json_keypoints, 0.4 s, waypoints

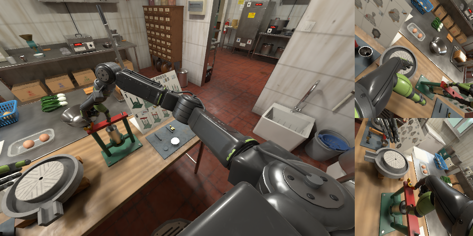R 587 43 241, -1 0 -100, 38 92 0, 34, tips 15 14 124, 15 84 126, 6 44 74, -10 40 66, -22 39 60. L 471 258 269, 44 -77 -46, -57 -64 51, 96, tips 15 12 123, 21 -106 124, 4 -106 125, -13 -107 122, -28 -104 102. Base. Camera 95 -41 605, 62 -39 -68, -53 -85 0
{"right": {"points": [587.5, 42.5, 361.1, 576.3, 17.5, 241.1, 597.2, 67.8, 241.0], "thumb": [14.9, 14.3, 124.3], "index": [15.0, 83.9, 125.6], "middle": [6.5, 43.6, 74.3], "ring": [-10.2, 39.9, 65.9], "little": [-21.6, 39.0, 59.6]}, "left": {"points": [417.9, 350.5, 324.3, 437.5, 221.2, 298.6, 504.0, 295.2, 239.0], "thumb": [15.0, 12.0, 123.1], "index": [21.1, -105.7, 124.2], "middle": [4.0, -106.2, 125.3], "ring": [-12.6, -106.9, 121.5], "little": [-28.1, -104.4, 102.2]}, "base": [0.0, 0.0, 0.000]}

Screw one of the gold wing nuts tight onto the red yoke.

{"right": {"points": [549.3, 57.9, 360.9, 540.4, 33.3, 241.0, 560.0, 81.3, 240.9], "thumb": [14.8, 13.6, 124.3], "index": [14.4, 78.4, 124.4], "middle": [6.4, 43.6, 74.4], "little": [-20.9, 38.9, 59.1]}, "left": {"points": [416.8, 351.3, 324.8, 436.5, 222.0, 299.1, 503.1, 296.0, 239.5]}, "base": [-0.2, -0.4, -0.001]}
